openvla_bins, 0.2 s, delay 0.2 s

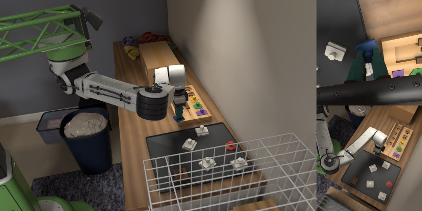R 102 42 1221, 8 82 56, -16 -55 82, 18. Base. Camera 852, -7 -82 -57

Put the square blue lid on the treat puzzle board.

139 103 155 129 133 131 1 128 128 128
